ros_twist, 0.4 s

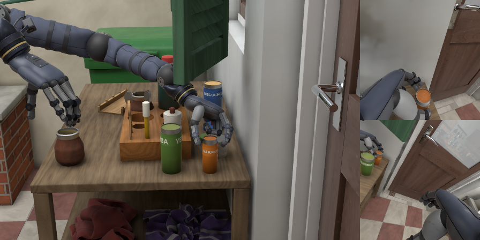R 500 -200 972, 0 0 -100, 100 -1 0, 87, tips 16 -4 124, 21 97 125, 4 98 125, -12 98 121, -28 98 106. L 766 114 814, 20 -64 -75, -96 -29 0, 51, tips 15 -13 125, 23 -82 126, 6 -78 125, -10 -40 66, -22 -39 60. Base. Camera 1026 -1064 1321, -26 90 -35, 96 28 -1

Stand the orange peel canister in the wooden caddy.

right_twist: {linear: {x: 0.000, y: 0.000, z: 0.000}, angular: {x: 0.00, y: 0.00, z: 0.00}}
right_gripper: {position: 0.087}
right_thumb: {thumb_x: 0.000, thumb_y: 0.000, thumb_z: 0.000}
right_index: {index_x: 0.000, index_y: 0.000, index_z: 0.000}
right_middle: {middle_x: 0.000, middle_y: 0.000, middle_z: 0.000}
right_ring: {ring_x: 0.000, ring_y: 0.000, ring_z: 0.000}
right_little: {little_x: 0.000, little_y: 0.000, little_z: 0.000}
left_twist: {linear: {x: 0.000, y: 0.000, z: -0.009}, angular: {x: 0.00, y: 0.00, z: 0.00}}
left_gripper: {position: 0.039}
left_thumb: {thumb_x: 0.000, thumb_y: -0.011, thumb_z: 0.000}
left_index: {index_x: 0.000, index_y: 0.016, index_z: 0.000}
left_middle: {middle_x: 0.000, middle_y: 0.016, middle_z: 0.000}
left_ring: {ring_x: 0.000, ring_y: 0.000, ring_z: 0.000}
left_little: {little_x: 0.000, little_y: 0.000, little_z: 0.000}
cmd_vel: {linear: {x: 0.000, y: 0.000}, angular: {z: 0.000}}
